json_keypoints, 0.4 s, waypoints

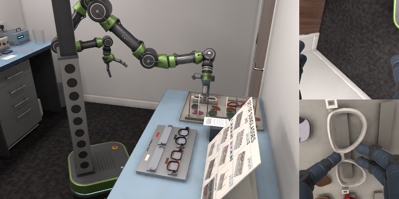R 608 -492 944, 1 0 -100, 55 83 0, 22, tips 0 -20 145, 12 18 146, -12 18 147. L 235 192 919, 51 -16 -84, -82 20 -53, 126, tips 0 75 145, 12 -74 147, -12 -74 147. Base. Camera -148 -1780 1652, 27 85 -44, 95 -31 -2
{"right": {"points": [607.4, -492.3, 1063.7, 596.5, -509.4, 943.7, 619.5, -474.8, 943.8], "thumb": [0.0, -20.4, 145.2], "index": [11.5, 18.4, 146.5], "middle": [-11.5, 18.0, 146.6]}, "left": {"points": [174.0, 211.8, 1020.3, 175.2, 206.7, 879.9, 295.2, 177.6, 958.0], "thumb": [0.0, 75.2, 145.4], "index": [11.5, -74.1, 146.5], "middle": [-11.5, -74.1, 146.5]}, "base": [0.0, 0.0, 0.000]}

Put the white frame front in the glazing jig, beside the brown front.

{"right": {"points": [594.2, -491.8, 1074.0, 592.6, -503.8, 953.9, 608.6, -482.2, 954.5], "thumb": [0.0, -15.6, 143.8], "index": [11.5, 14.4, 145.4], "middle": [-11.5, 14.2, 145.5]}, "left": {"points": [174.3, 211.9, 1020.2, 175.4, 206.7, 879.8, 295.5, 177.7, 957.9]}, "base": [-0.1, 0.0, 0.000]}
